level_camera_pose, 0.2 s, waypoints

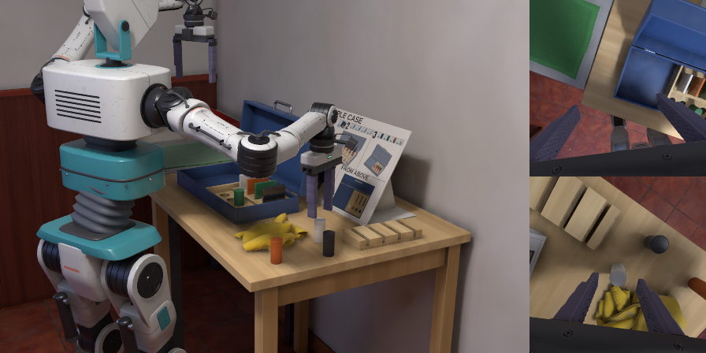R 150 651 1739, 0 100 0, -63 0 -78, 64. L -227 386 2270, 0 100 0, 83 0 -56, 128. Base. Camera 744, 0 31 95, 100 0 0
R537663685500600500437500422064 L443597818500600500583500444128 B500500500

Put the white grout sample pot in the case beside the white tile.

R537668685500600500437500422064
